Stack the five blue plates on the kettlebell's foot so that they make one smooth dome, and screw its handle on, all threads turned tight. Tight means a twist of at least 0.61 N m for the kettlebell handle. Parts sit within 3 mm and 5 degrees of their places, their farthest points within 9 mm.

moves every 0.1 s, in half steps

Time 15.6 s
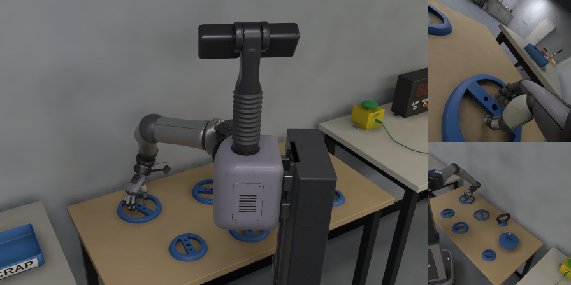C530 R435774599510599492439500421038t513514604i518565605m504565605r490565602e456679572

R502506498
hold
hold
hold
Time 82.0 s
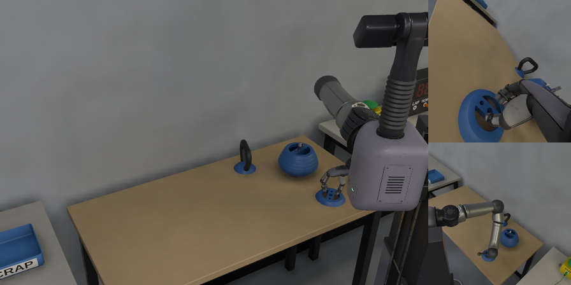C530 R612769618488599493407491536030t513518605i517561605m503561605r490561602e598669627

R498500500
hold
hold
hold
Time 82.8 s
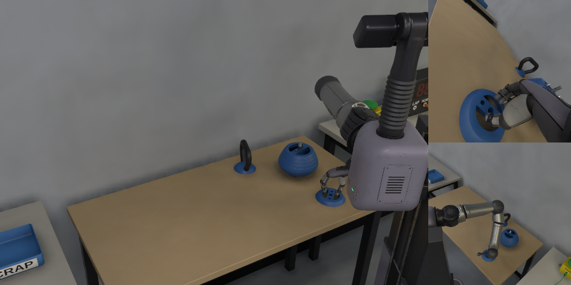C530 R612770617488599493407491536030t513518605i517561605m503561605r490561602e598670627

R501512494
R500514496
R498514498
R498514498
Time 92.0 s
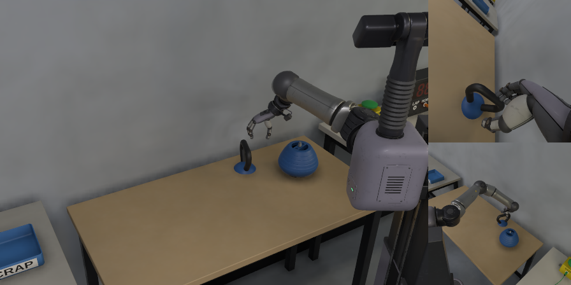C530 R545739667499600498400499502049t513509605i517570606m504570605r490570602e560658607

R415516502504458498500
R440524502504470498500
R466526501502482500500
R482522500
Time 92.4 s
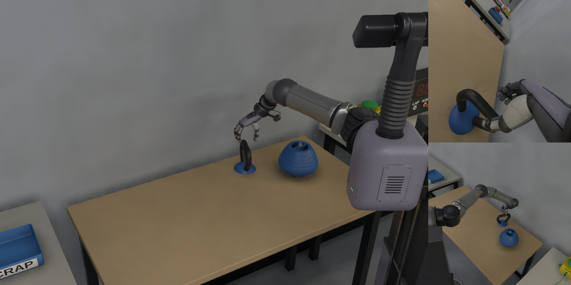C530 R535743667500600500401500484049t513509605i517570606m504570605r490570602e560665608

hold
R498504498
hold
hold
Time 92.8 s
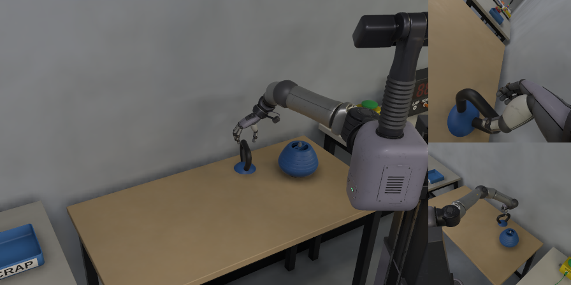C530 R534744667500600500401500484049t513509605i517570606m504570605r490570602e561666609

R502502498
R500506498
R500510498
R500512498
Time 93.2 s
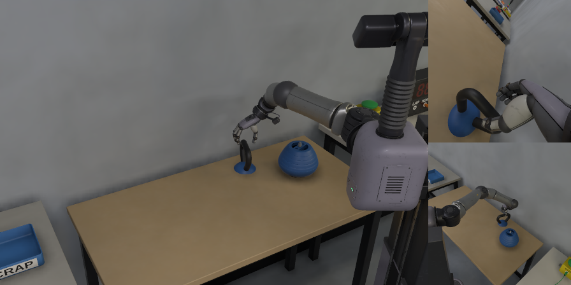C530 R534746667500600500401500484049t513509605i517570606m504570605r490570602e561667609

R500512498
R500512498
R500512498
R502514498
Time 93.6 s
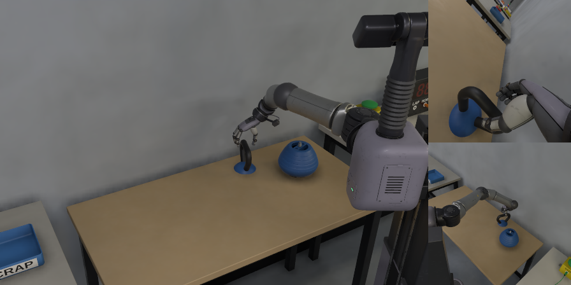C530 R534748667500600500401500484049t513509605i517570606m504570605r490570602e561669609

R502514498
R502512498
R500512498
R500512498
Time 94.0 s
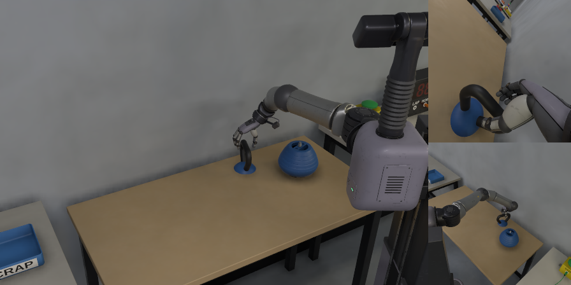C530 R534751667500600500401500484049t513509605i517570606m504570605r490570602e562671610

R500512498
hold
hold
hold
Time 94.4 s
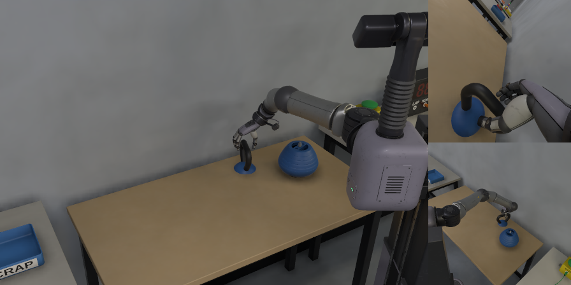C530 R534752667500600500401500484049t513509605i517570606m504570605r490570602e562672610

Rt500502500m500499500r500499500
Rt500510500i500492500m500490500r500491500
Rt500513500i500489500m500488500r500488500
Rt500512500i500488500m500488500r500488500
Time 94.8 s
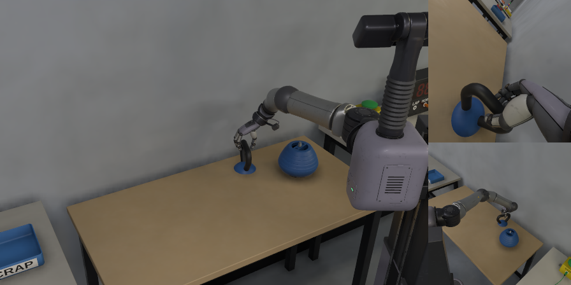C530 R534752667500600500401500484030t513519605i517561606m504560606r490561602e562672610

Rt500511500i500487500m500489500r500488500
Rt500505499i500495499m500498499r500493500
Rt501515495i500491497m500496498r500497499
Rt503527488i500487494m500493496r500495498
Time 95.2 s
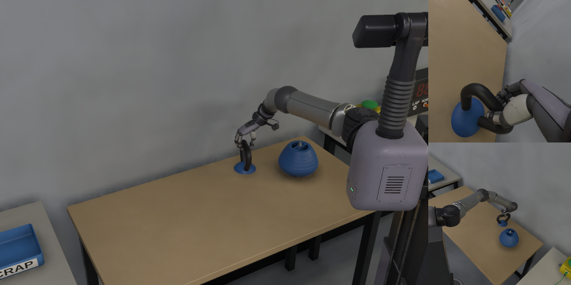C530 R534752667500600500401500484019t513524604i518554605m504555605r489555603e562672610

Rt504530486i499485494m500491496r500494498
Rt503530487i499483494m500490497r501495498
Rr501494498
R500492496r501495499
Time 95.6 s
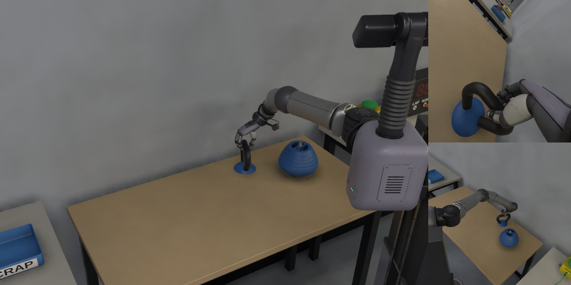C530 R534752668500600500401500484017t513525604i517554605m503554605r490554602e562672610

R502484496r500496499
R506466497500498500500
R515444495500496500500
R537420493500492500500t501528487r501496499
